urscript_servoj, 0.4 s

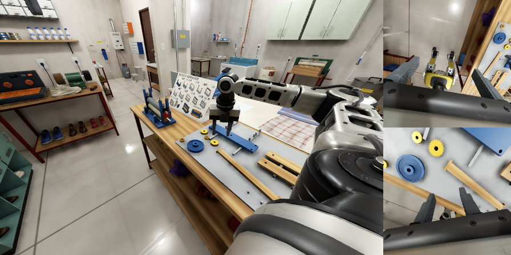R joints 82 86 -79 105 91 -94 67, 368 -441 161, -1 0 -100, -74 -68 0, 50. L joints 150 -6 -127 41 -22 114 -139, 403 16 531, 0 0 -100, 0 -100 0, 110. Torso joints 461. Base. Head -40 34. Camera 108 -57 492, 63 -53 -56, -64 -77 0
servoj([1.4358, 1.4961, -1.3764, 1.8359, 1.5797, -1.6372, 1.1671]) # right
rq_move(140) # right
servoj([2.6266, -0.0987, -2.2197, 0.7190, -0.3817, 1.9926, -2.4274]) # left
rq_move(0) # left
set_torso([0.461])
set_base([0.000, 0.000, 0.0000])
set_head([-0.6978, 0.5997])

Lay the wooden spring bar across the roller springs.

servoj([1.3414, 1.6967, -1.4353, 2.0185, 1.5548, -1.4801, 0.8530]) # right
